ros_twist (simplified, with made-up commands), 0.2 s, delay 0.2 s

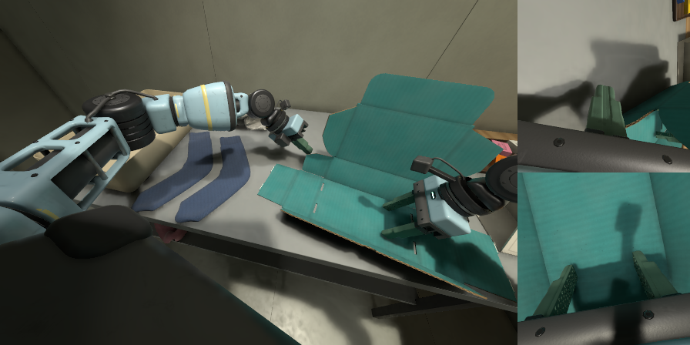R 543 -131 818, -2 38 -92, 100 3 0, 69. L 666 116 839, 28 -70 -65, -24 -71 66, 0. Base. Head 30 47. Camera 218 39 1190, 59 34 -73, 50 -87 0

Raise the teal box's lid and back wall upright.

right_twist: {linear: {x: 0.000, y: -0.001, z: -0.003}, angular: {x: 0.00, y: 0.00, z: 0.00}}
right_gripper: {position: 0.070}
left_twist: {linear: {x: -0.002, y: -0.005, z: 0.000}, angular: {x: 0.00, y: -0.02, z: 0.00}}
left_gripper: {position: 0.000}
cmd_vel: {linear: {x: 0.000, y: 0.000}, angular: {z: 0.00}}
head: {pan: 0.00, tilt: 0.00}
